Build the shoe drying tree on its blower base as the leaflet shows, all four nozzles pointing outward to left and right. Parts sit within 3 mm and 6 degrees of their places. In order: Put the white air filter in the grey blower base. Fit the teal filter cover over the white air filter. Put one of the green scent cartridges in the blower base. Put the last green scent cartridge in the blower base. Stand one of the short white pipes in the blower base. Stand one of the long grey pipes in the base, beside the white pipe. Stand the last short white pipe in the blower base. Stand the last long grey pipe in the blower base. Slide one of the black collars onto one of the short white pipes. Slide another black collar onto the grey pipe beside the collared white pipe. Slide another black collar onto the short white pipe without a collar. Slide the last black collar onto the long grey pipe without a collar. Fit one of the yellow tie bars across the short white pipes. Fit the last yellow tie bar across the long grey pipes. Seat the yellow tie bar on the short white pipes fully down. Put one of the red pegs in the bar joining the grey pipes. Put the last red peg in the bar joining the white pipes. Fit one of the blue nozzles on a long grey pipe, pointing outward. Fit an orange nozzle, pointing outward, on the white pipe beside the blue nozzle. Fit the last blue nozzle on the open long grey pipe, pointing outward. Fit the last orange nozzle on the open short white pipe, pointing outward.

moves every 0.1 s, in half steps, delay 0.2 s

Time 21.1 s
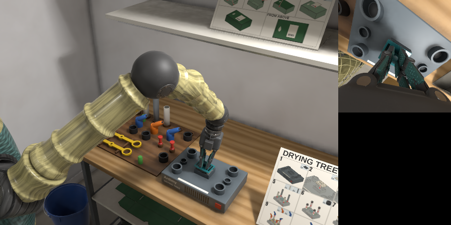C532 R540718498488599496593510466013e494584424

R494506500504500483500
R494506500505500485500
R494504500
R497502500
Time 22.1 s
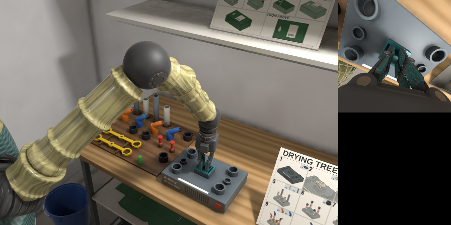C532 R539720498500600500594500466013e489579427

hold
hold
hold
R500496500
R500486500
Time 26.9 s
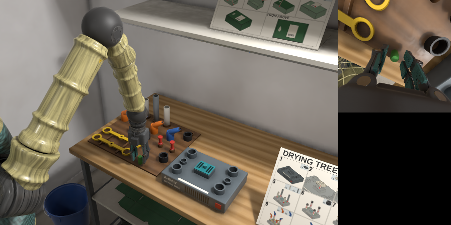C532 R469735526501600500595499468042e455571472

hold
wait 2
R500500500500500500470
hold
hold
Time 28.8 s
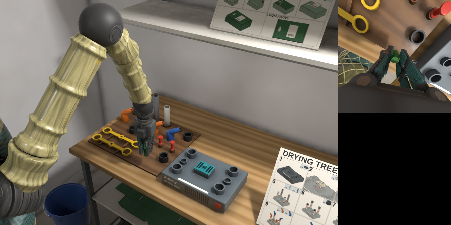C532 R482718519500600500595500469019e460563451

R612464447
R615470446e550512424
R617476448
R620482448
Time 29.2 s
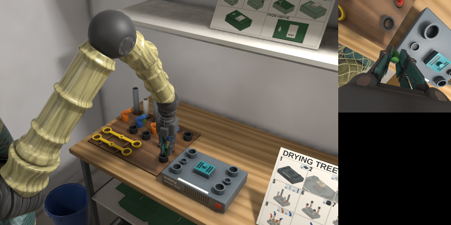C532 R506709508500600500595500468019e471565433

R618486446
R619490445
R618496446e546536450
R615504447e548542457
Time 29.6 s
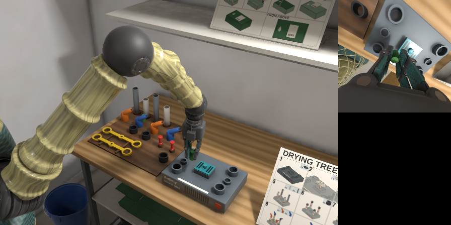C532 R532706496500600500595500468019e481570420

R607514450
R589522461
R566530473
R541538483
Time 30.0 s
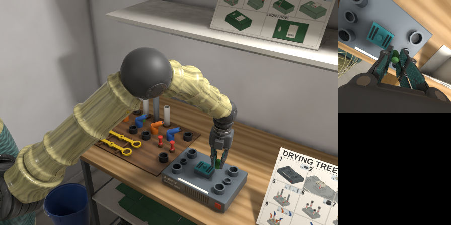C532 R555709485500600500595500468019e491580412

R522538490501500498500
R505530497
R500518500
hold
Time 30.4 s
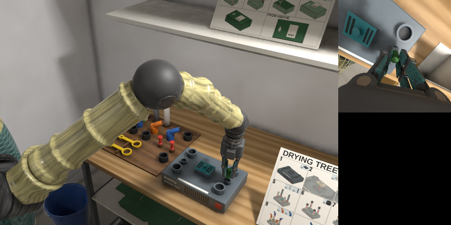C532 R561717482500600500595500468019e496585413

hold
hold
hold
hold
hold
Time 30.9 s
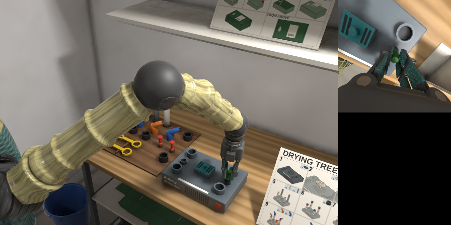C532 R561717482500600500595500468019e496586413

hold
R497498500
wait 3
R496502502
R494506500498500499500
R494510500
R497510500
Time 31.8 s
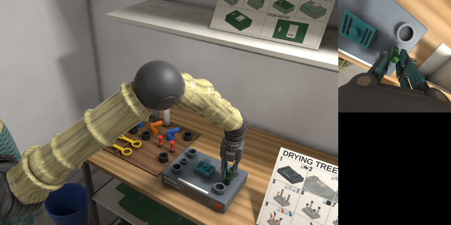C532 R560718483501600500595499468019e496585414

R499510502
R500508500
R497510500
R497512500
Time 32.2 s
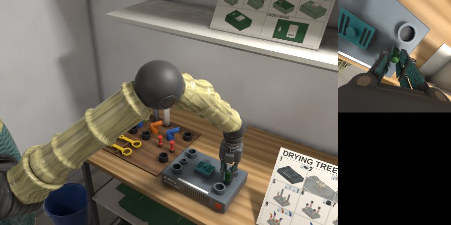C532 R560720483501600499595499469019e497586415

R499510502
R499512502
R497514500
R497514500
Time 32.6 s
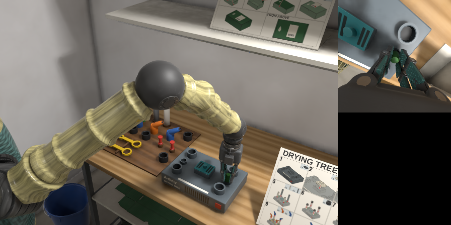C532 R560722483501600499595499469018e497587416

hold
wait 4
R500500500500500500500
hold
hold
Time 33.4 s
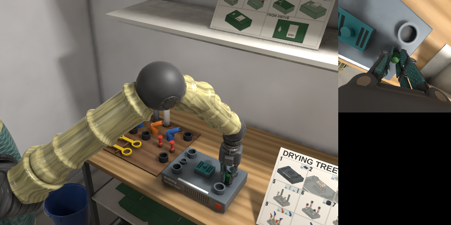C532 R560723483501600500595499469018e497587416

hold
R499500502500500500510
hold
hold
hold
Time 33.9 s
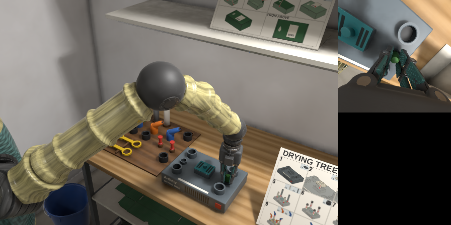C532 R560723483501600500595499469028e497587416

hold
R497492500
R497484500
R499468502
R496456502
